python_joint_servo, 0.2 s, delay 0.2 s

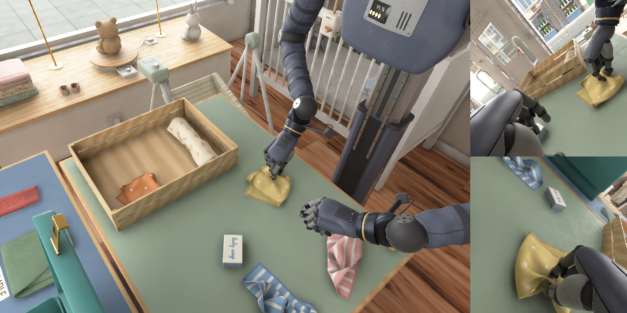R joints -13 26 -49 109 -26 -55 57, 310 -82 820, 4 1 -100, 99 15 4, 0, tips 16 52 123, 15 68 125, 6 45 63, -10 43 56, -22 42 51. L joints 21 50 -54 95 112 -36 -80, 426 136 918, 10 -36 -93, -23 90 -38, 30, tips 15 -16 124, 15 -78 125, 7 -44 75, -10 -40 66, -22 -40 59. Torso joints 878. Base. Camera 872 328 1604, -46 -51 -72, -76 65 3
right.servo_j([-0.225, 0.445, -0.858, 1.899, -0.462, -0.961, 0.992])
right.gripper.move(0.000)
right.move_thumb(0.016, 0.052, 0.123)
right.move_index(0.015, 0.068, 0.125)
right.move_middle(0.006, 0.045, 0.063)
right.move_ring(-0.010, 0.043, 0.056)
right.move_little(-0.022, 0.042, 0.051)
left.servo_j([0.360, 0.880, -0.947, 1.655, 1.953, -0.621, -1.399])
left.gripper.move(0.030)
left.move_thumb(0.015, -0.016, 0.124)
left.move_index(0.015, -0.078, 0.125)
left.move_middle(0.007, -0.044, 0.075)
left.move_ring(-0.010, -0.040, 0.066)
left.move_little(-0.022, -0.040, 0.059)
torso.move(0.878)
base.move(0.000, 0.000, 0.000)

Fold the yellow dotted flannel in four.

right.servo_j([-0.205, 0.439, -0.860, 1.888, -0.412, -0.988, 0.963])
right.move_thumb(0.017, 0.066, 0.116)
right.move_index(0.017, 0.050, 0.120)
right.move_ring(-0.010, 0.043, 0.055)
right.move_little(-0.021, 0.042, 0.052)
left.servo_j([0.360, 0.880, -0.947, 1.654, 1.953, -0.622, -1.399])
left.move_little(-0.021, -0.040, 0.059)
